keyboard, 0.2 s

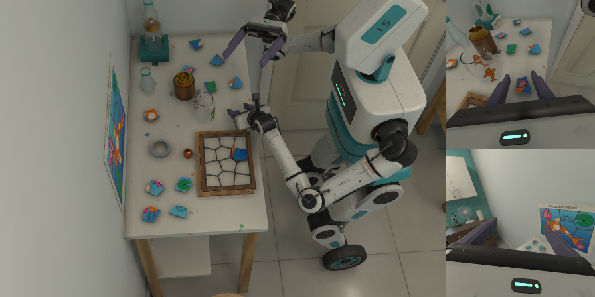R 85 1195 1112, -53 7 -84, -79 31 53, 128. L 82 1577 1203, -33 62 71, 91 0 42, 58. Base. Camera 2433, 1 84 54, 100 -2 0

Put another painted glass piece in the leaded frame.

L> f4 w1
